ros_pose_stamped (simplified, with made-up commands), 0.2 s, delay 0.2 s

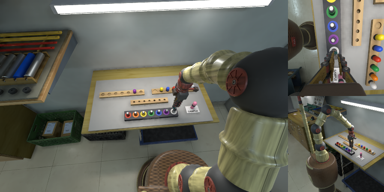R 471 -9 133, 0 0 -100, 99 12 0, 11. Camera 46 193 862, 55 2 -83, 3 -100 0
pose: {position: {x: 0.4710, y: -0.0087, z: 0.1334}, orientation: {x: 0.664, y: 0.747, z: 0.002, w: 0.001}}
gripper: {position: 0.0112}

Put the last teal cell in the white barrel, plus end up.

pose: {position: {x: 0.4633, y: -0.0132, z: 0.1339}, orientation: {x: 0.664, y: 0.747, z: -0.002, w: 0.000}}
gripper: {position: 0.0000}
